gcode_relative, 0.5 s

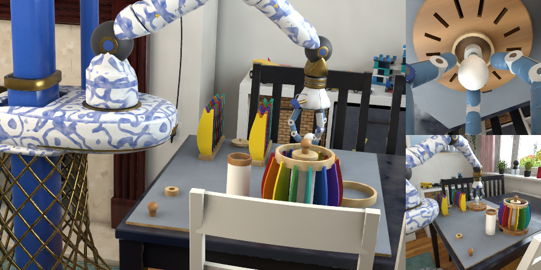R 593 144 94, 0 1 -100, -49 87 1, 43, tips 0 -30 146, 26 15 146, -26 15 146. Base. Camera 632 -1666 640, -18 94 -29, 98 20 4

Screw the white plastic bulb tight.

G91 G1 X0.1 Y-0.7 Z0.7 A-0.1 B-0.7 C58.0 S43.1
